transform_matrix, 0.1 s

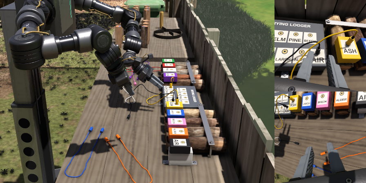R 477 -402 1143, 33 41 -85, 33 -89 -31, 27. L 598 -32 1007, 79 -12 -60, -16 -99 -2, 27. Base. Camera 590 -1634 1701, -6 91 -42, 100 7 0
right matrix: 0.884 0.325 0.335 0.477 0.172 -0.894 0.415 -0.402 0.434 -0.309 -0.846 1.143; gripper: 0.027
left matrix: 0.592 -0.158 0.790 0.598 -0.108 -0.987 -0.117 -0.032 0.799 -0.016 -0.602 1.007; gripper: 0.027
base: 0.000 0.000 0.000

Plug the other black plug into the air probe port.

right matrix: 0.884 0.325 0.335 0.477 0.172 -0.894 0.414 -0.402 0.434 -0.308 -0.847 1.144
left matrix: 0.618 -0.298 0.727 0.573 -0.276 -0.949 -0.154 -0.026 0.736 -0.106 -0.669 1.024
